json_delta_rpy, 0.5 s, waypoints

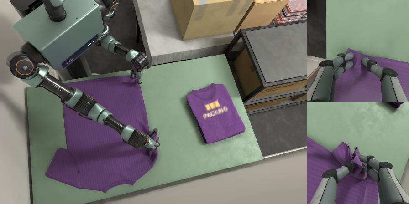R 660 -38 77, 25 34 -91, 97 -8 23, 1, tips 0 -9 144, 12 9 145, -12 9 145. L 301 202 18, -6 -8 -100, 91 -42 -2, 20, tips 0 18 146, 12 -18 147, -12 -19 147. Base. Camera 719 -263 1364, -16 30 -94, 75 66 8

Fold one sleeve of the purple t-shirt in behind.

{"right": {"position": {"x": 1.2, "y": 0.3, "z": -0.7}, "rotation": {"roll": 0.0, "pitch": 0.1, "yaw": 0.0}, "grip": 0.00, "thumb": {"thumb_x": 0.0, "thumb_y": 2.2, "thumb_z": -0.8}, "index": {"index_x": 0.0, "index_y": -2.0, "index_z": -0.7}, "middle": {"middle_x": 0.0, "middle_y": -2.6, "middle_z": -0.9}}, "left": {"position": {"x": 0.6, "y": -0.9, "z": -3.8}, "rotation": {"roll": -0.3, "pitch": 0.2, "yaw": -0.1}, "grip": 0.04, "thumb": {"thumb_x": 0.0, "thumb_y": -10.1, "thumb_z": -0.2}, "index": {"index_x": 0.0, "index_y": 1.0, "index_z": 0.0}, "middle": {"middle_x": 0.0, "middle_y": 10.0, "middle_z": 0.4}}, "base": {"forward": -0.1, "left": -0.2, "turn_left": 0.0}}
